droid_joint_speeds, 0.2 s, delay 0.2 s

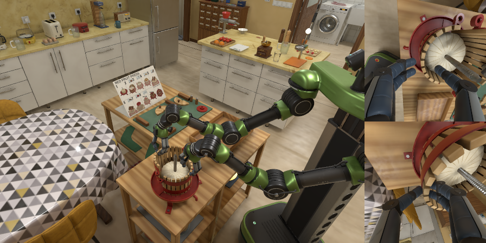R joints 12 54 68 -7 -88 -130, 787 -330 965, 17 37 -91, -57 79 21, 6, tips 0 -12 145, 12 11 146, -12 11 146. L joints -28 52 74 23 -83 155, 685 -154 992, 8 -12 -99, 51 -85 14, 37, tips 0 28 145, 12 -26 147, -12 -26 147. Torso joints 490. Base. Camera 964 549 1844, -26 -76 -60, -95 31 2

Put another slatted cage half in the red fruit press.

[-0.09, -0.14, 0.19, -0.24, 0.09, 0.05, 1.00, 0.000, 0.000, 0.000, 0.000, 0.000, 0.000, 0.000, 0.000, 0.000, 0.00, 0.00, -0.01, 0.00, 0.00, 0.00, 0.70, 0.000, 0.000, 0.000, 0.000, 0.000, 0.000, 0.000, 0.000, 0.000, 0.000, 0.000, 0.000, 0.00]
